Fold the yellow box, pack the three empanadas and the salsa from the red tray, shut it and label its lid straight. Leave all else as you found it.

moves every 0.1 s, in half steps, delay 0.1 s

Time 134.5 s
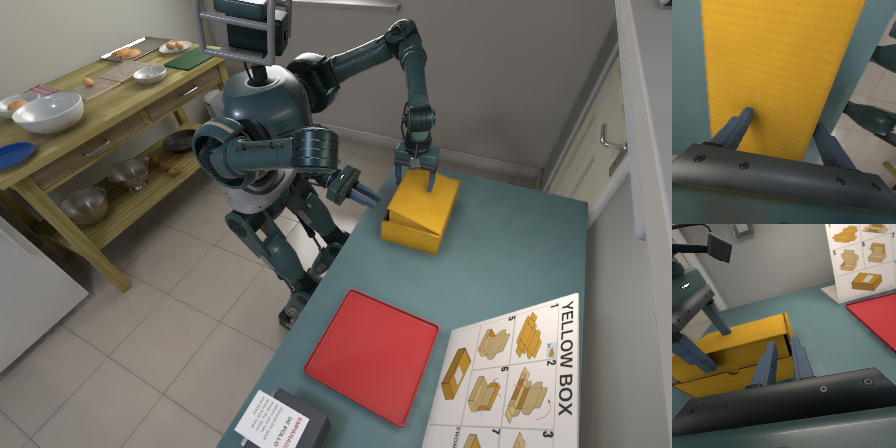C547 R514656418584527453451501413020e480592389 L542662441502600499411502545088e540587513

L494524507
L494520507
L494518507
L494518505
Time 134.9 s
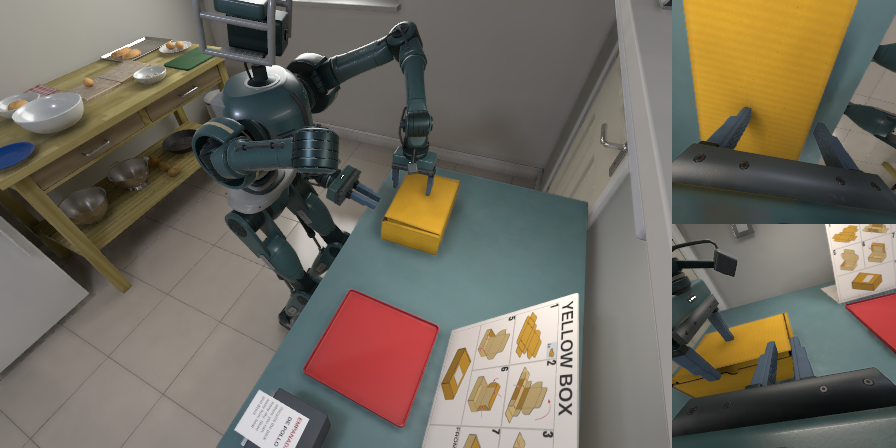C547 R514656418584527453451501413020e480592389 L542666441501600499410501544088e541588512

L496516505
L496512505
L496510505
hold
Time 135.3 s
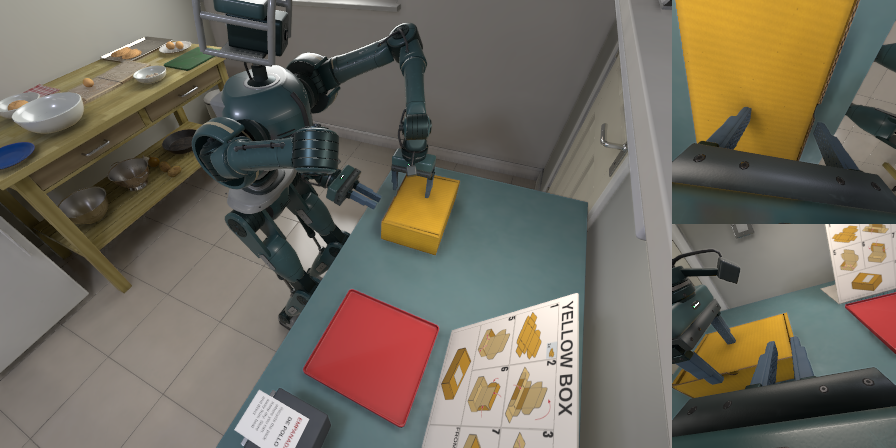C547 R514656418584527453451501413020e480592389 L542668441502600499410502544088e541589512

hold
R512500487500498515520 L496506505
R527498470500494529500 L496502505
R540494453499488546500e403442418 L499498504
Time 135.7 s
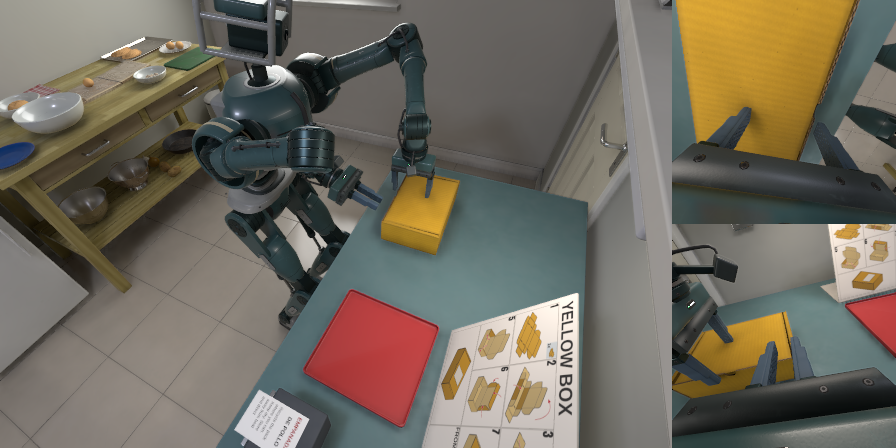C547 R517656415581536454453496412029e475587384 L541668442501600499410502544088e541589512

R546492440499482562500e381450414 L499492504
R545488430496478565500 L499486502
R536488425490474564500 L502480501
R522488415480470561500 L504476499500498500500
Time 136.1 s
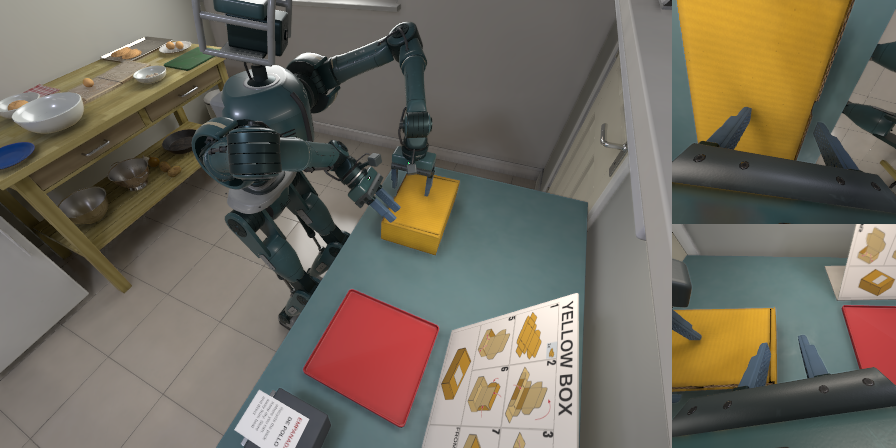C547 R526654400563568462473474407040e452576370 L541665442500600500410500544088e541588513

R504490399467462557500 L509470498
R485492385458456552500e449500475 L513466498498498501460
R470492379453452547500e442536450 L518466495495500503460
R456494379453452541500e425562435 L524468495493500504460
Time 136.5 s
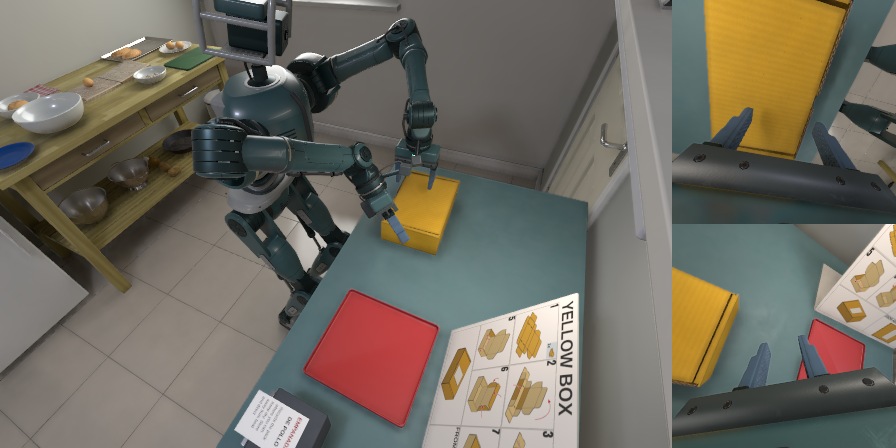C547 R524652376546578458515446417040e440577364 L544658441499600498410500544075e540586514

R439496387458456532500e403580433 L528472496493500504460
R423496399465462521500e378596438 L532474497491500504460
R411498412474468509500e355610454 L530474496490500505462
R399500423482474503500e340620479 L530474496490500505500
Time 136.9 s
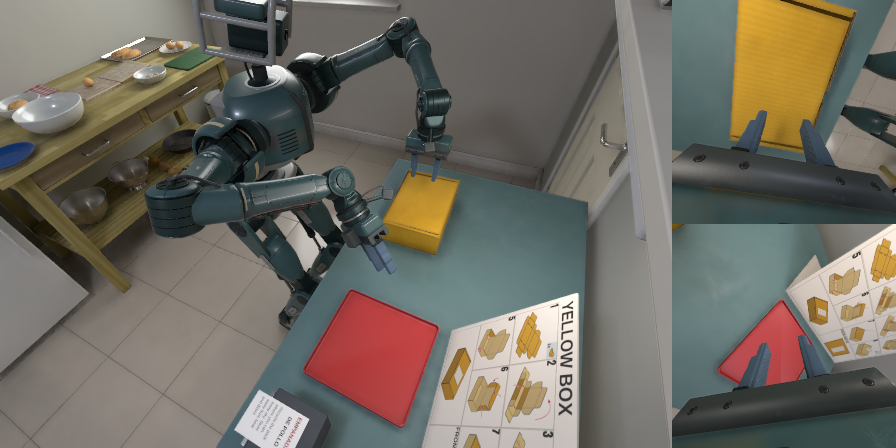C547 R508651354547574451546433442040e415597351 L551652440496599491410500544039e541587518

R393500432486480498500 L530476496491500504500
R390500435489482495500 L528478496493500504500
R390500439492482491500 L524482496493498504500
R390504441494482492500 L520486497495498503500
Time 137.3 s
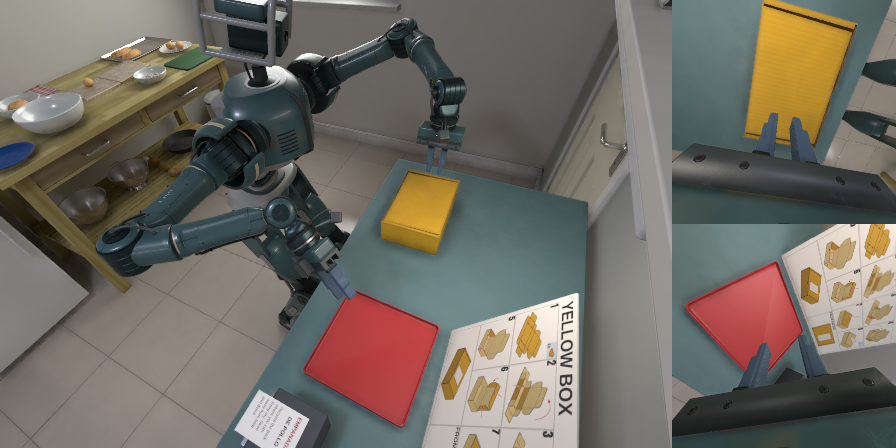C547 R485651340557568454551427455040e380623359 L557647440493599484410500543019e542588520

R387504443491482493500 L515490498495500503500
R388504441491482493500 L511492499
R390502439492482491500 L508494500498500501500
R393506436492484491500e453546582 L506496500
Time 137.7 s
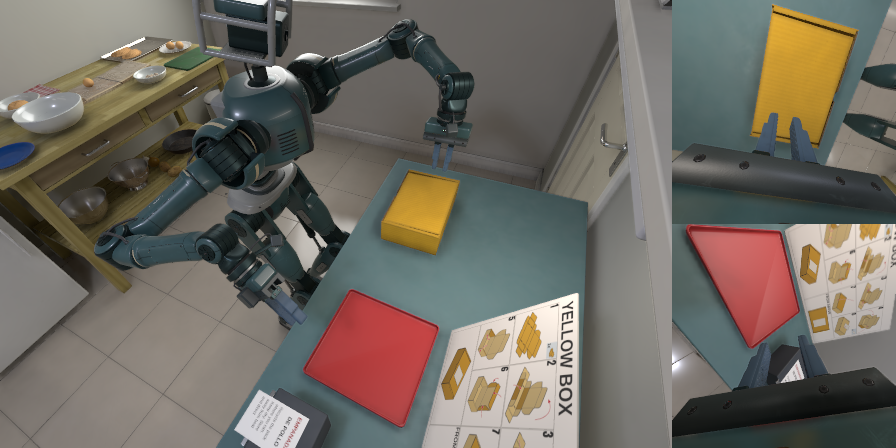C547 R461651328567562459552421466040e360641380 L559645440491598482410500543019e542589520

R402516428491486489500e473542565
R415526417488490484500e492540543
R431536407487494480500e508544521
R448540412487498482500e520542504
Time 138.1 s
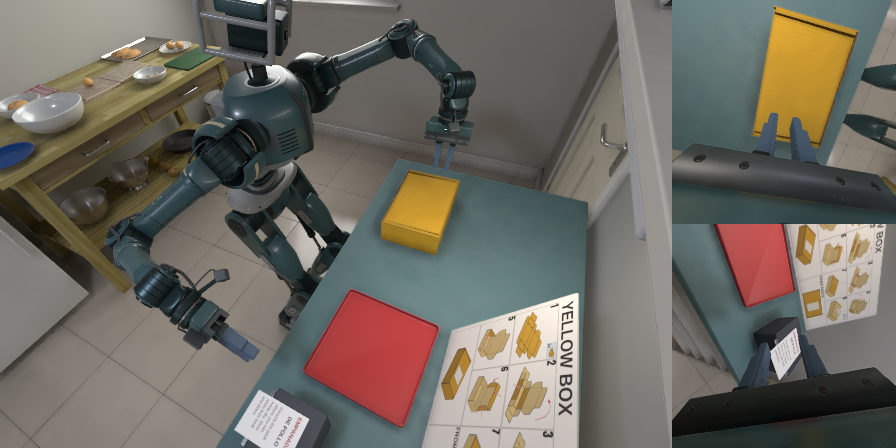C547 R442657310577550460544413476040e357650390 L560645440491598481410500543019e542589520

R467532434489500487500e522532496
R480520461494500492500
R490508483 L500500500
hold
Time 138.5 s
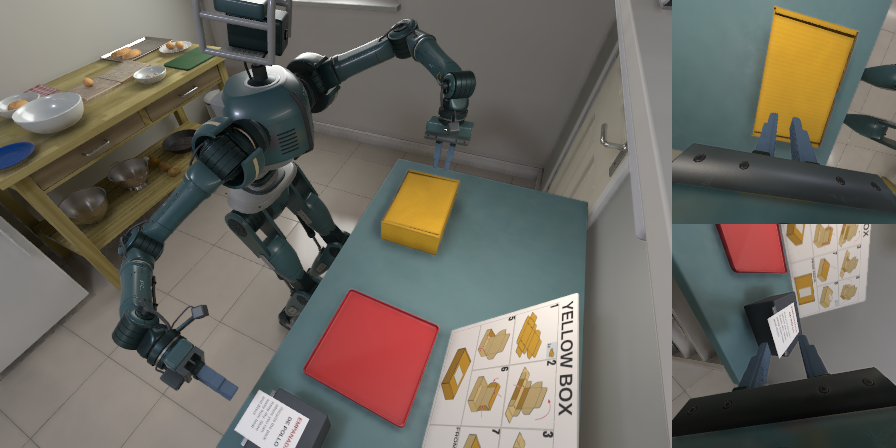C547 R437661300580542458537409480040e361655389 L560645439491598482410500543019e542589520

R502500501
hold
hold
hold
R498498499
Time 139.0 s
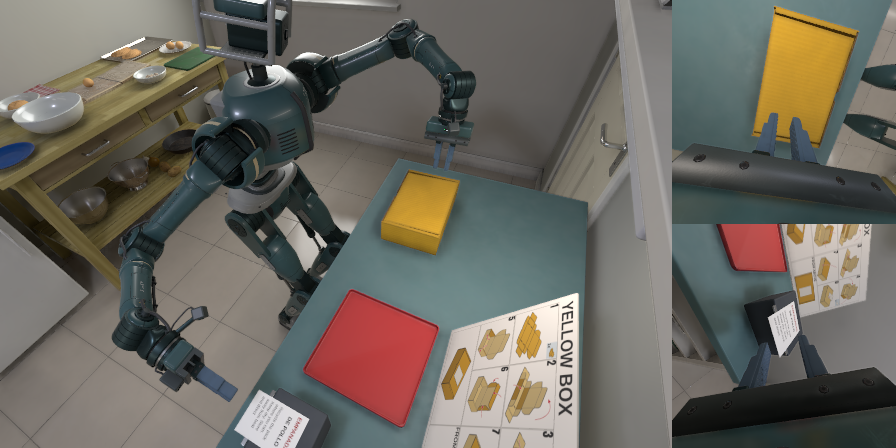C547 R437661300580543458538410480040e361655389 L560645439491598482410500543019e542589520

hold
hold
hold
R515512490
R531524480
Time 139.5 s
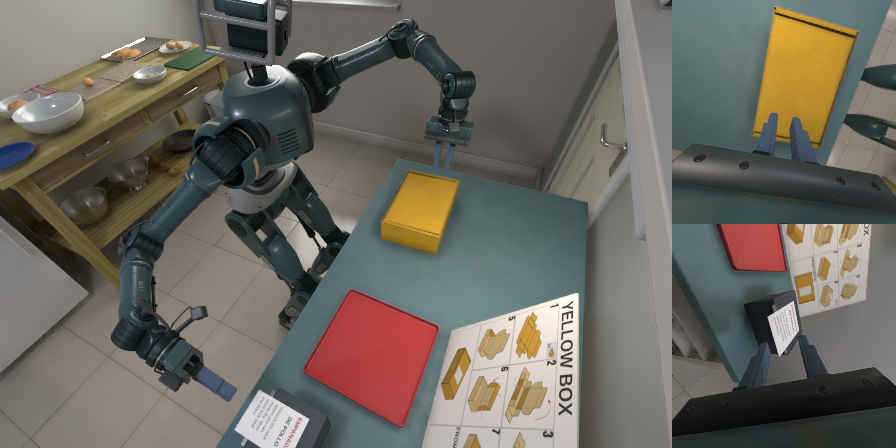C547 R437661300580543458538410480040e361655389 L560645439491598482410500543019e542589520

R538528476
R536528477
R523516486e515506485
hold
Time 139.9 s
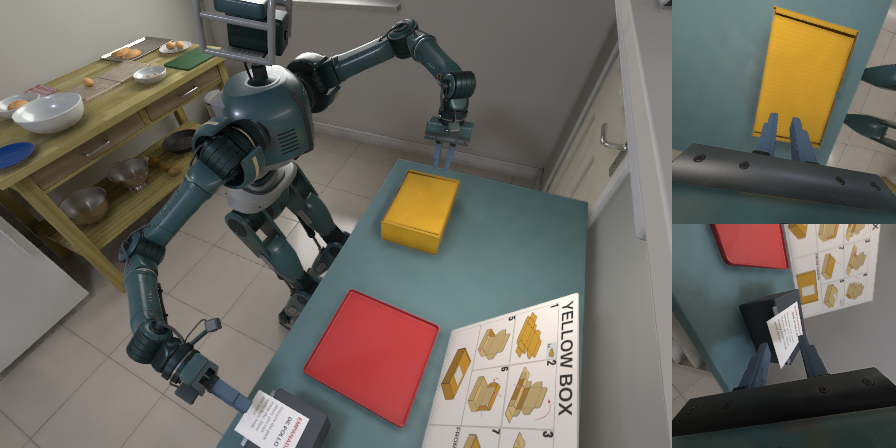C547 R445667295580543458538410480040e365655383 L560645439491598482410500543019e542589520

hold
R498500499500500500460
hold
R500500500
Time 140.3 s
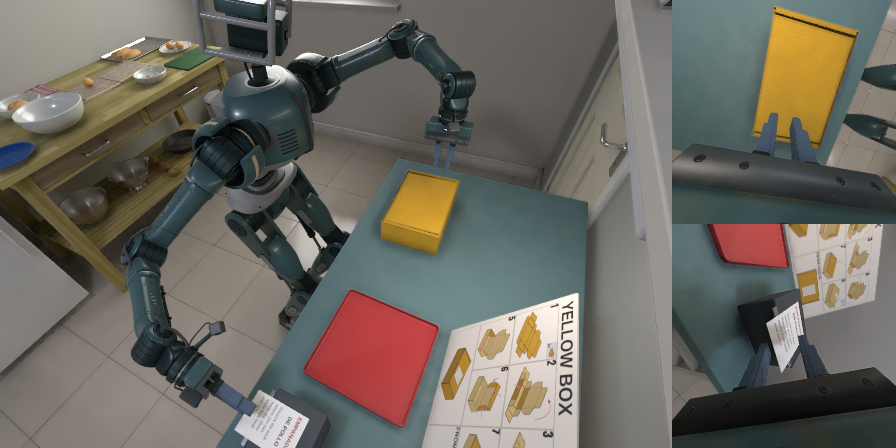C547 R445667295580543458538409480032e365655383 L560645439491598482410500543019e542589520

hold
hold
hold
hold
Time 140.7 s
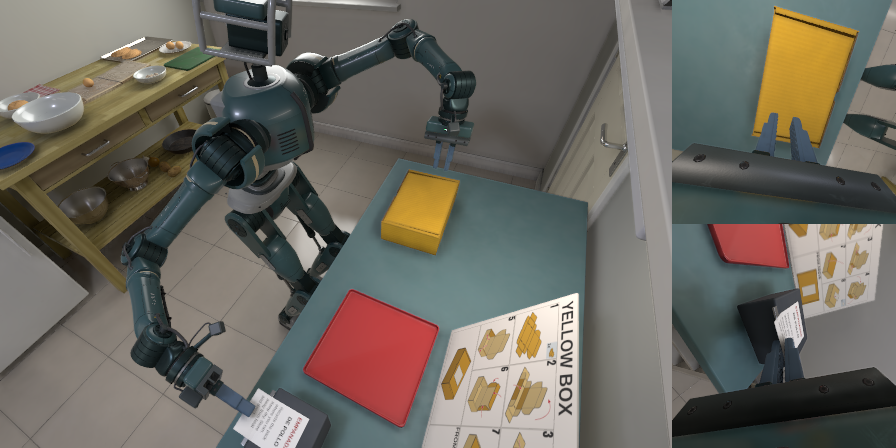C547 R446666295580542458537409481000e365655383 L560645440491598482410500543019e542589520

hold
hold
hold
hold
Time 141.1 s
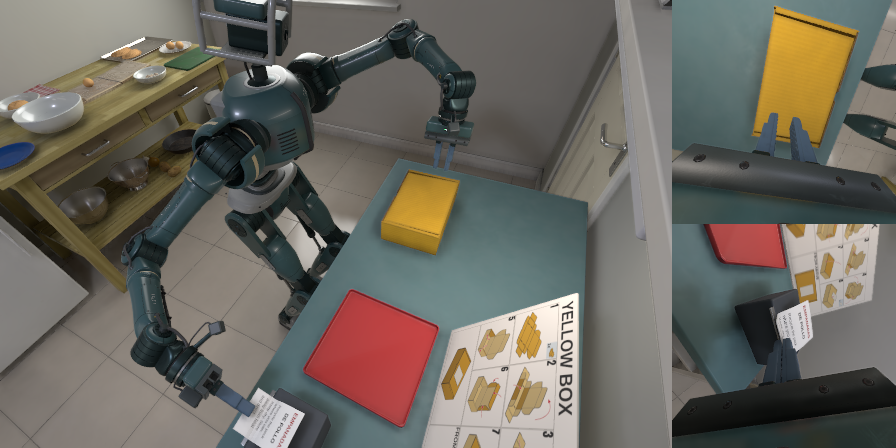C547 R446667295580541457537409481000e365655383 L560645440491598482410500543019e542589520

hold
R487496509
R473482515
R460460522
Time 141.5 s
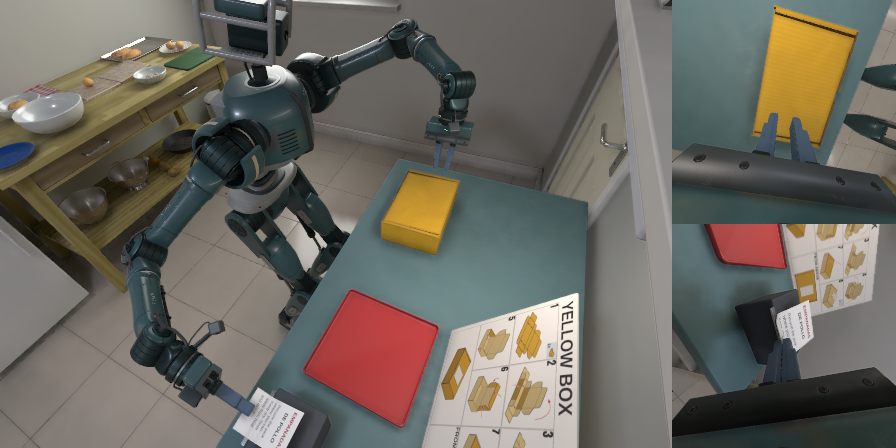C547 R445666296580542458537409480000e364655384 L560645439491598482410500543019e542589520

R460446532
R495442553501502502500e474486526
R545452569505506506500e479480515
R582468576506508508500e487472496
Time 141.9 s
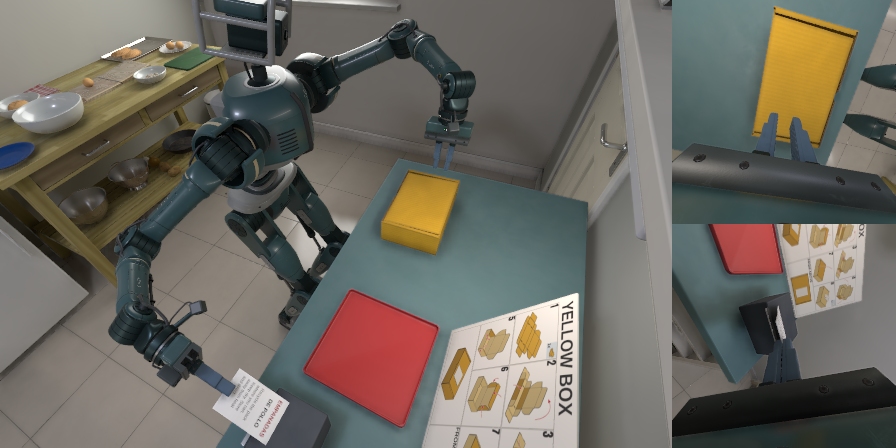C547 R440655305579544457538410479000e358652389 L559645439491598482410500543019e542589520

R601482575506508508500e499468475
R608488573507510506500e513470456
R606488572507510506500e527468441
R606490572507508506500e544462427
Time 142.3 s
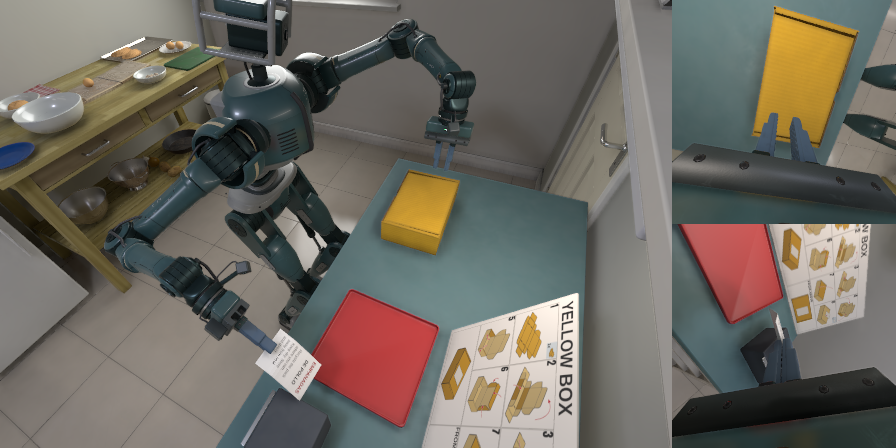C547 R462651321573550454542413473000e361645381 L560645439491598482410500543019e542589520

R606488572507510506500e560448413
R604488572506510508500e576412403
R604486572504510507500e595378402
R607490577507510506500
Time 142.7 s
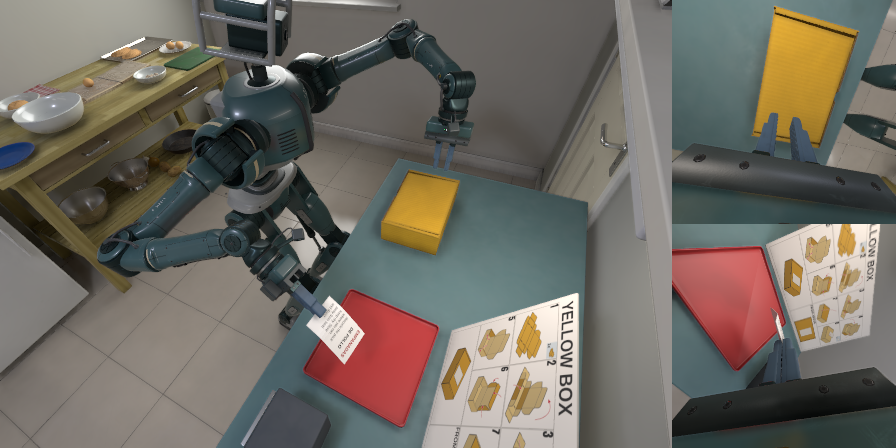C547 R484648337566556451545417466000e377626361 L560645439491598482410500543019e542589520

R608490579507508504500
R603490582505506504500
R597492590503504503500
R588496600500502500500e649426497
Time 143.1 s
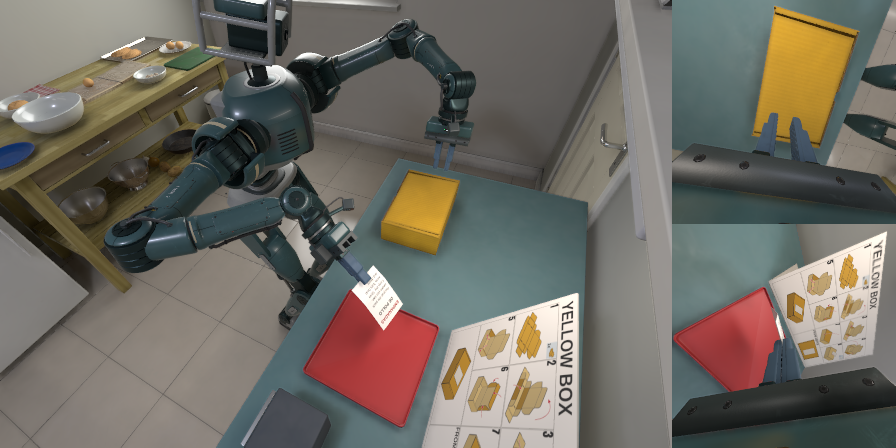C547 R507646354561560449546420461000e409603350 L560645439491598482410500543019e542589520

R579498608499498496500e643440516
R567500615496492493500e632456527
R557506620495490490500
R548508624491488487500
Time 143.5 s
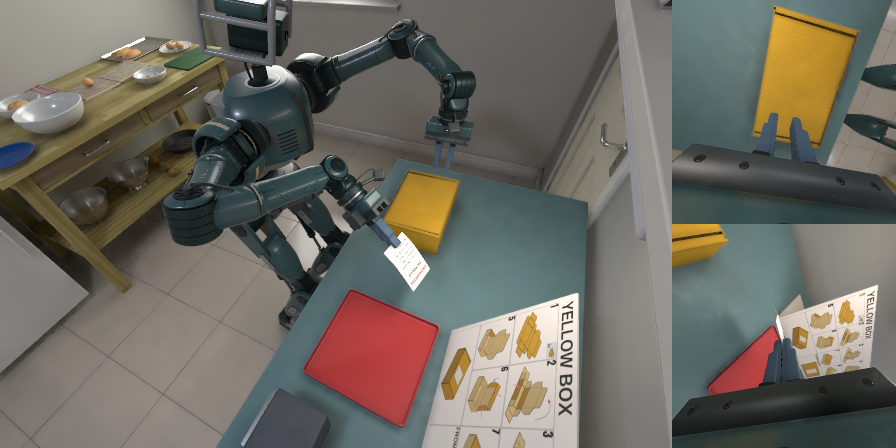C547 R523646377565557449544418464000e439593356 L560645439491598482410500543019e542589520

R542510629490486485500e625486559
R538512629490484485500e620484574
R536512629490484485500
R534512626490484485500
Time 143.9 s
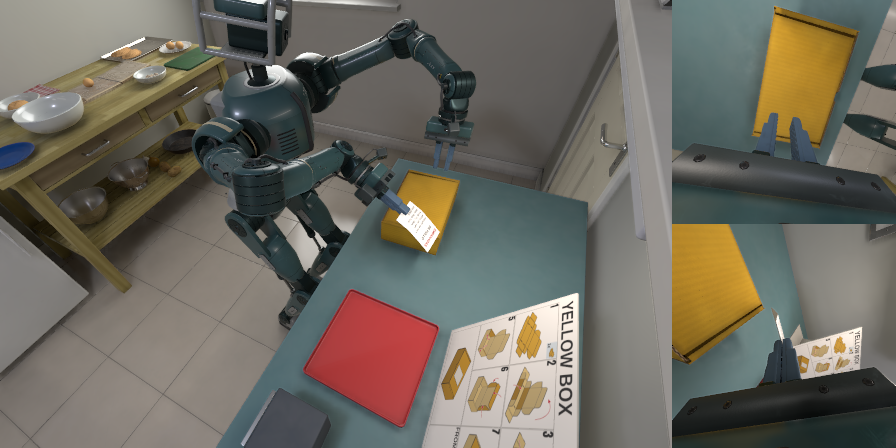C547 R531648401574547452539412473000e460591366 L560645439491598482410500543019e542589520

R532510621491484487500
R525508595493488490500e565510577
R515504563494492492500e541496562
R508502529e518492532
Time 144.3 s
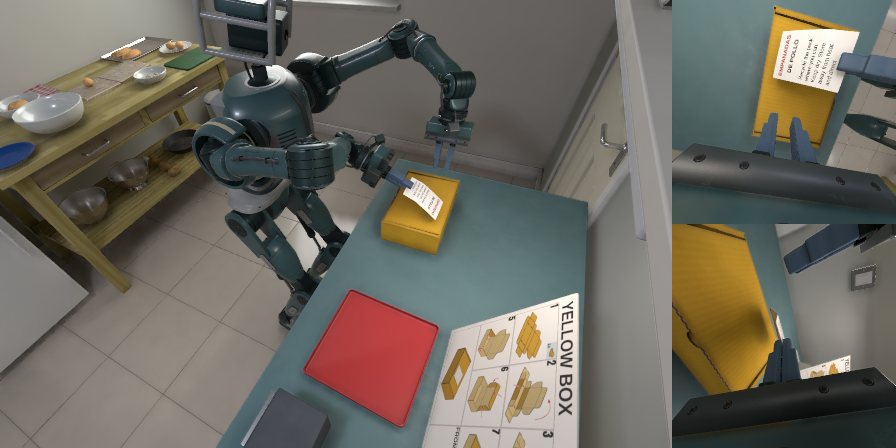C547 R538650428583535457531406484000e481594388 L560645440491598482410500543019e542589520

R502502509e504494507
hold
hold
R499512496500498500500 L499504496
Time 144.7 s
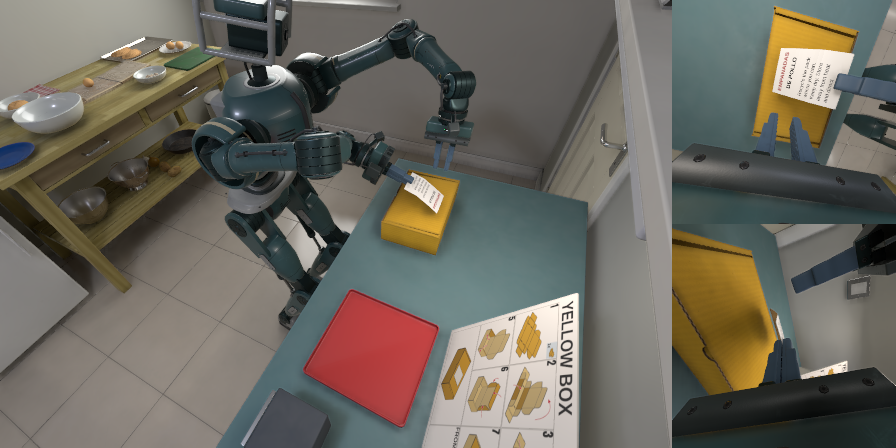C547 R538650430584534458531406485000e481594389 L560645439491598482410500543019e542589520

R500526492 L496510491
R495538494499500498500 L491518481
R491544502499500496500e518518524 L487526471
R490544507499500496500e521506535 L483536464
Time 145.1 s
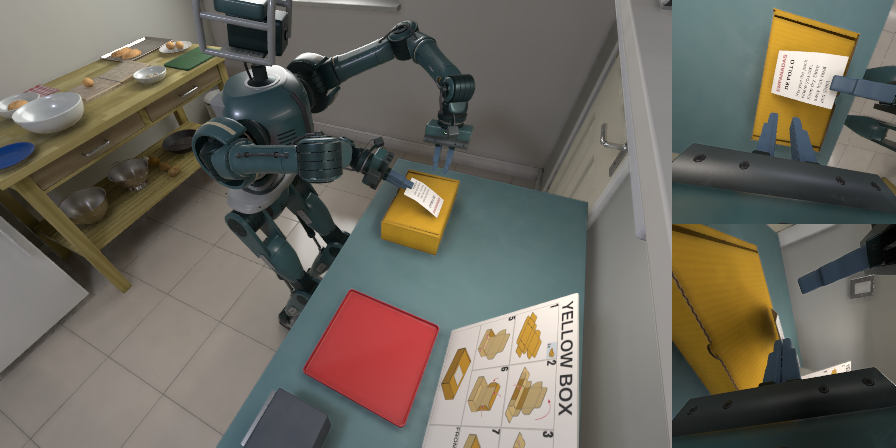C547 R538656429585533458530406485000e484597391 L558648436491598482410500543019e542590517

R490540507499500498500e518510530 L481540459
R491532504499500498500 L480536461
R494524500 L483534466498502499500
R498512501 L487538471
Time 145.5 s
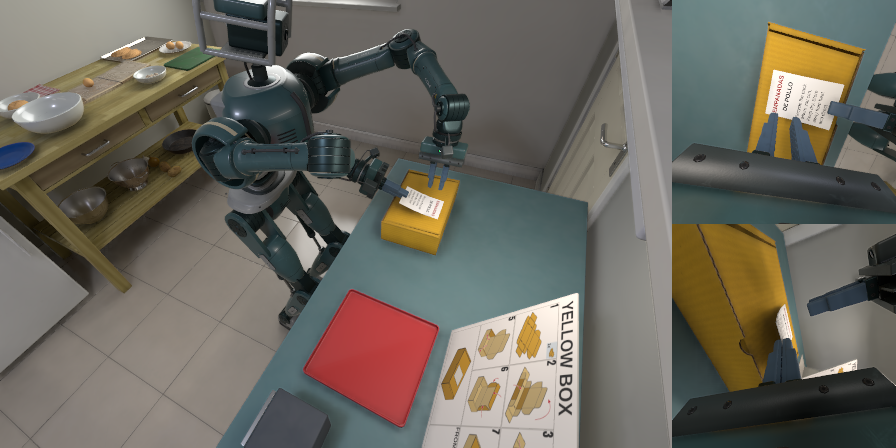C547 R536664430586531458528405486000e486599395 L555655429491598482410500543019e542593511

L486544477e499516475
L488544484e499514481
L492540491e501516488
L497530497e502512494
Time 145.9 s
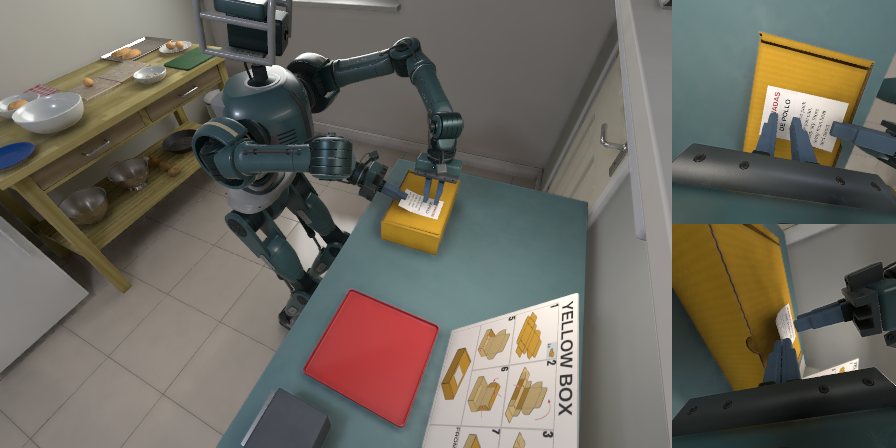C547 R535665430586530458527405486000e487601395 L552665424491598482410500544019e542598505

R499500502500500500510 L498518499
L498518499
hold
hold
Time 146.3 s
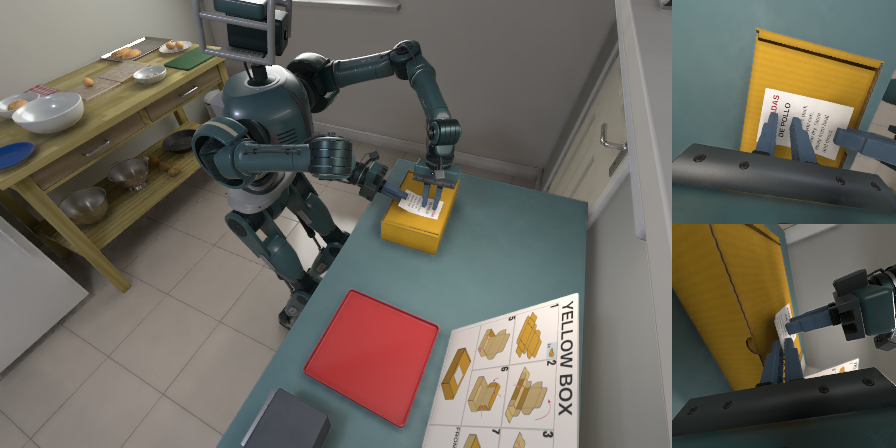C547 R536665430586530458527405486010e487601395 L552667424492598481410501543019e542598505

hold
hold
R498500499
R483496508499500502500e502484513
